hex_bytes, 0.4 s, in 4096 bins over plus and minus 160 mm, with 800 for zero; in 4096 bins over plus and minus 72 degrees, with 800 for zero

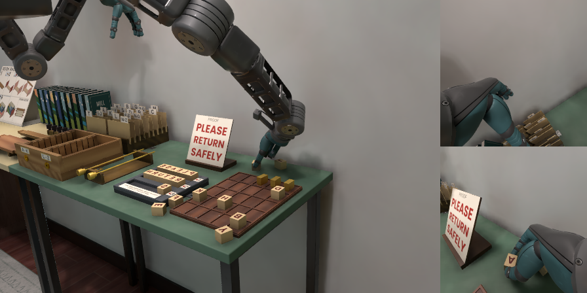R 90 408 1100, -48 87 14, 27 -1 96, 15, tips 15 25 124, 15 67 126, 6 43 74, -10 40 66. L -320 24 1380, 0 100 0, -63 0 -78, 96, tips 15 12 123, 21 -106 124, 4 -106 125, -13 -107 122. Camera 1235, -2 31 95, 100 6 0

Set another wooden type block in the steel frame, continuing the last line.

867802756800800800FFF80D8707DB8187937D48028007C08008007CD800800800800800800000800800800800800800800800800800800800
